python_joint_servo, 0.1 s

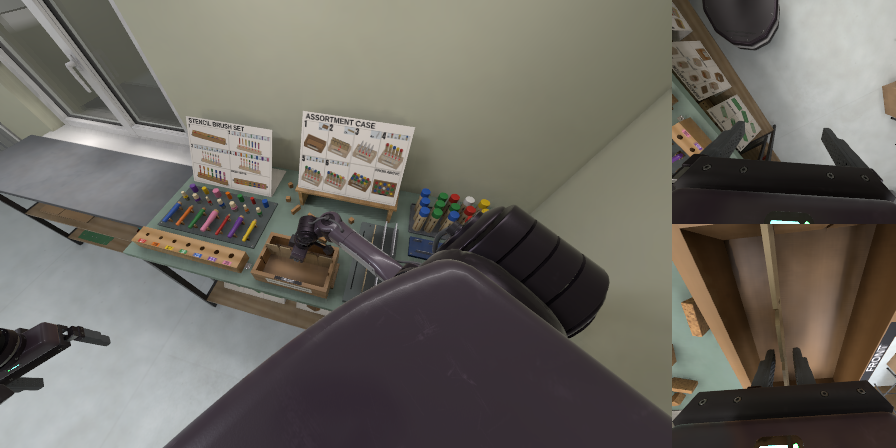R joints 8 12 -4 73 -42 -57 9, 514 -209 853, 24 16 -96, -56 83 0, 24. L joints 95 55 -113 86 -71 4 122, 510 343 1067, 0 0 -100, 0 100 0, 110. Torso joints 931. Base. Head -41 54. Camera 112 -46 1632, 44 -38 -81, -65 -76 0
right.servo_j([0.137, 0.218, -0.071, 1.267, -0.729, -0.993, 0.165])
right.gripper.move(0.024)
left.servo_j([1.664, 0.953, -1.973, 1.509, -1.246, 0.074, 2.129])
left.gripper.move(0.110)
torso.move(0.931)
base.move(0.000, 0.000, 0.000)
head.move(-0.711, 0.948)

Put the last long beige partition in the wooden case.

right.servo_j([0.133, 0.213, -0.058, 1.289, -0.749, -1.012, 0.176])
base.move(0.000, 0.000, 0.001)
